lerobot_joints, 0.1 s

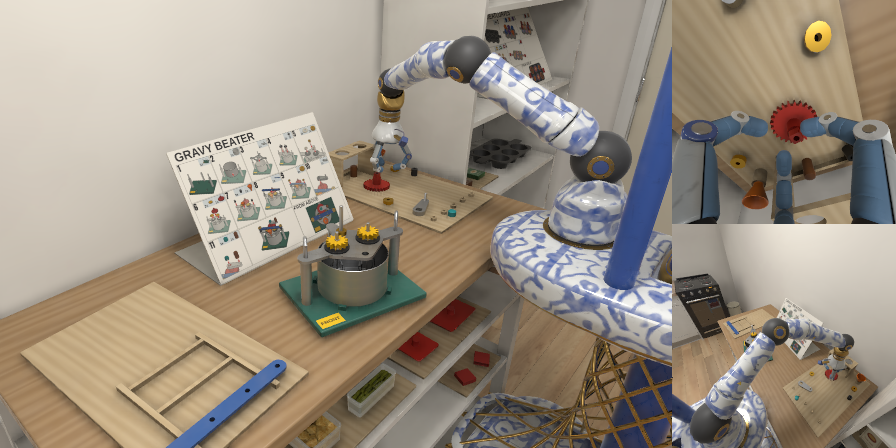R joints -19 55 -43 74 39 64 -62, 632 -50 951, 2 0 -100, 83 56 2, 40, tips 0 -28 132, 24 14 133, -24 14 133. Torso joints 584. Base. Camera -200 1094 1526, 59 -65 -47, -74 -67 0
{"j1.pos": -18.8, "j2.pos": 55.3, "j3.pos": -42.9, "j4.pos": 74.2, "j5.pos": 38.9, "j6.pos": 63.7, "j7.pos": -61.6, "grip.pos": 28, "thumb_x.pos": 0.0, "thumb_y.pos": -27.9, "thumb_z.pos": 132.4, "index_x.pos": 24.0, "index_y.pos": 14.2, "index_z.pos": 132.6, "middle_x.pos": -23.8, "middle_y.pos": 13.8, "middle_z.pos": 132.6, "t1.pos": 584.3, "forward.pos": 0.0, "left.pos": 0.0, "turn_left.pos": 0.0}

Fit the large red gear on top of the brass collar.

{"j1.pos": -18.6, "j2.pos": 60.6, "j3.pos": -46.8, "j4.pos": 65.8, "j5.pos": 43.1, "j6.pos": 69.3, "j7.pos": -44.4, "grip.pos": 28, "thumb_x.pos": 0.0, "thumb_y.pos": -28.5, "thumb_z.pos": 132.3, "index_x.pos": 23.8, "index_y.pos": 14.1, "index_z.pos": 132.5, "middle_x.pos": -23.7, "middle_y.pos": 14.2, "middle_z.pos": 132.4, "t1.pos": 583.9, "forward.pos": 0.0, "left.pos": -0.1, "turn_left.pos": 0.0}
